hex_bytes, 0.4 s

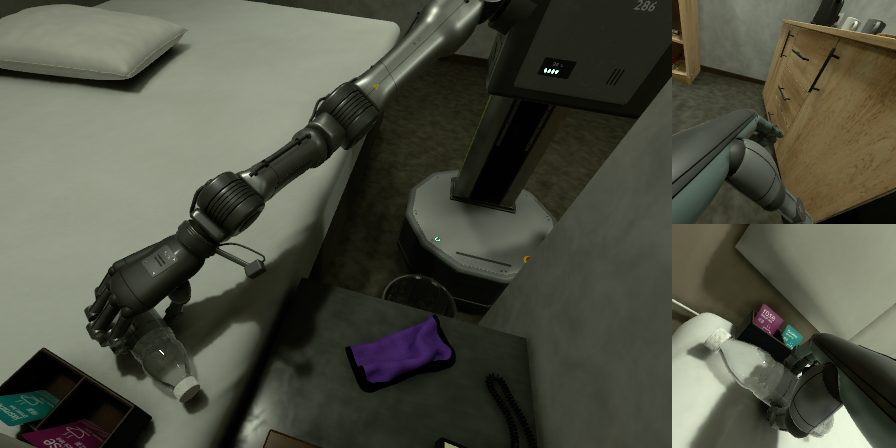R -275 517 234, -36 92 -18, -63 -38 -68, 51, tips 18 21 148, 25 90 149, 5 91 149, -15 92 144, -33 87 130. L 925 611 328, -29 59 -76, -95 -9 29, 114, tips 18 13 147, 25 -124 148, 5 -124 149, -15 -125 145, -33 -123 122. Camera 670, 4 74 68, 100 -5 0

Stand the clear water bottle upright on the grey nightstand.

7EF81768B7CD8A3891ADE8008008008008008008008008008008008008008008008007FF7FF800800800000800800800800800800800800800800800800800800800
